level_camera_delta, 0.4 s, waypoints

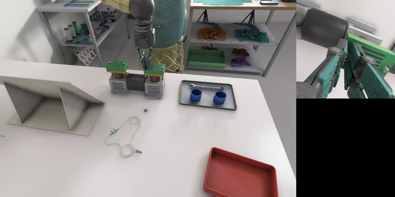R -31 426 657, 0 100 -1, 99 0 -13, 8. Base. Camera 603, -4 71 71, 100 5 0

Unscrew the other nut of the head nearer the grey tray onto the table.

R500500500500405500492 B500500500
